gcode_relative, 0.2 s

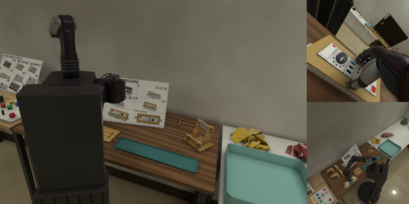R 340 123 58, 0 1 -100, -87 50 0, 59, tips 13 2 104, 18 74 105, 3 73 104, -11 75 102, -22 75 91. Base. Camera -726 -153 722, 88 -20 -44, -19 -98 7

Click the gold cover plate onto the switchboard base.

G91 G1 X0.0 Y0.0 Z0.0 A0.0 B0.0 C0.0 S59.1
M100 (thumb) -0.1 1.7 0.6
